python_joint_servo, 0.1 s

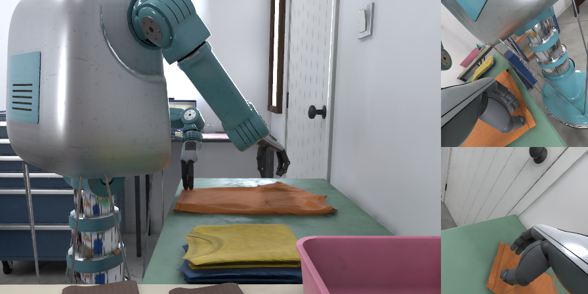R joints 39 17 -48 85 0 -85 70, 549 -160 831, 0 0 -100, 89 -45 0, 44, tips 15 17 124, 21 76 125, 4 77 125. L joints 50 17 -76 88 82 -73 -73, 311 -10 806, 0 0 -100, 69 72 0, 20, tips 16 -30 124, 21 -64 125, 4 -65 125. Torso joints 347. Base. Camera -451 -872 1097, 72 68 -15, 69 -73 1
right.servo_j([0.687, 0.289, -0.832, 1.488, 0.006, -1.479, 1.217])
right.gripper.move(0.044)
right.move_thumb(0.015, 0.017, 0.124)
right.move_index(0.021, 0.076, 0.125)
right.move_middle(0.004, 0.077, 0.125)
left.servo_j([0.866, 0.294, -1.332, 1.530, 1.432, -1.276, -1.282])
left.gripper.move(0.020)
left.move_thumb(0.016, -0.030, 0.124)
left.move_index(0.021, -0.064, 0.125)
left.move_middle(0.004, -0.065, 0.125)
torso.move(0.347)
base.move(0.000, 0.000, 0.000)

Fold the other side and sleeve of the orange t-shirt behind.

right.servo_j([0.694, 0.298, -0.857, 1.475, 0.020, -1.459, 1.231])
right.move_thumb(0.015, 0.018, 0.124)
right.move_middle(0.004, 0.076, 0.125)
left.servo_j([0.880, 0.303, -1.323, 1.561, 1.441, -1.294, -1.256])
left.gripper.move(0.026)
left.move_thumb(0.016, -0.027, 0.124)
left.move_index(0.021, -0.066, 0.125)
left.move_middle(0.004, -0.067, 0.125)
